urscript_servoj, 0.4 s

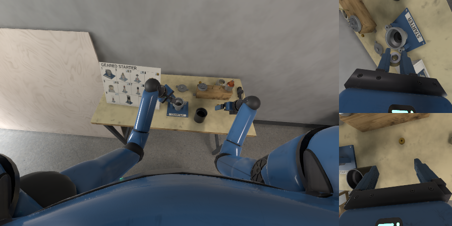R joints 33 10 106 21 -97 159, 514 -402 99, 44 14 -89, -6 -98 -18, 94. L joints -22 22 100 16 -94 59, 574 -52 170, 31 -43 -85, -44 73 -53, 27. Torso joints 700. Base. Camera 98 -5 790, 51 -4 -86, -7 -100 0
servoj([0.5745, 0.1702, 1.8510, 0.3673, -1.6936, 2.7713]) # right
rq_move(0) # right
servoj([-0.3840, 0.3828, 1.7525, 0.2863, -1.6447, 1.0346]) # left
rq_move(181) # left
set_torso([0.700])
set_base([0.000, 0.000, 0.0000])

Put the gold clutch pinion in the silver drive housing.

servoj([0.5750, 0.1694, 1.8523, 0.3677, -1.6939, 2.7710]) # right
servoj([-0.3896, 0.3856, 1.7376, 0.3065, -1.5989, 1.3179]) # left
rq_move(254) # left
